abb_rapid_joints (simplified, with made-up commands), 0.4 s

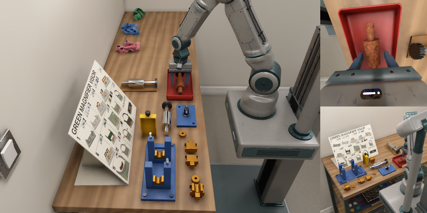R joints 19 26 -16 126 15 30 -137, 394 -216 895, 0 1 -100, 100 1 0, 63. Torso joints 526. Base. Camera 431 913 1684, 4 -76 -65, -100 -4 -2
MoveAbsJ [18.9,25.6,-16.5,126.0,14.8,30.2,-137.2], v10, fine, tool0;
g_MoveTo 62.6;
Set_torso [525.8];
Set_base [0.0,0.0,0.0];

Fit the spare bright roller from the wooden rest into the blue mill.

MoveAbsJ [13.7,21.1,-20.6,121.3,12.0,39.5,-124.1], v150, fine, tool0;
g_MoveTo 69.6;
Set_base [-0.1,0.0,0.0];
